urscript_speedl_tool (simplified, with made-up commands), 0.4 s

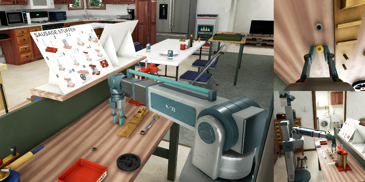R -101 588 1053, 0 100 0, 86 0 -51, 27. Base. Camera 603, 0 37 93, 100 0 0

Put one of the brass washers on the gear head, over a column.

speedl(in_tool([0.027, -0.003, -0.085, 0.00, 0.01, -0.02]), a=5)
rq_move(197)
set_base([0.000, 0.000, 0.000])
